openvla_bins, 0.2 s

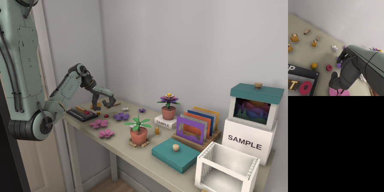R -225 79 974, 0 95 30, 84 -17 51, 22, tips 22 27 129, 23 85 130, 8 53 90, -13 48 80. Base. Camera 419, -1 -95 -30

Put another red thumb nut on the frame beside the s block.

130 133 129 128 130 128 49 128 128 128 128 128 128 128 128 128 128 128 128 128 128 128
